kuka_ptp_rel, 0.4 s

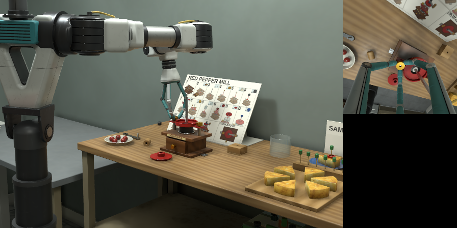R joints 88 48 -99 95 85 -89 168, 595 -319 135, -7 -14 -99, -49 -86 15, 22, tips 0 -16 198, 16 10 199, -15 9 199. Torso joints 508. Base. Camera -1251 -803 566, 94 25 -21, 26 -96 1

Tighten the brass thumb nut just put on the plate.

PTP_REL {A1 0.05, A2 0.12, A3 0.04, A4 -0.05, A5 0.04, A6 -0.04, A7 -0.18}
GRIP(33.7)
SET_thumb({thumb_x 0.0, thumb_y -9.4, thumb_z 1.9})
SET_index({index_x 13.2, index_y 5.7, index_z 3.2})
SET_middle({middle_x -12.5, middle_y 9.5, middle_z 3.2})
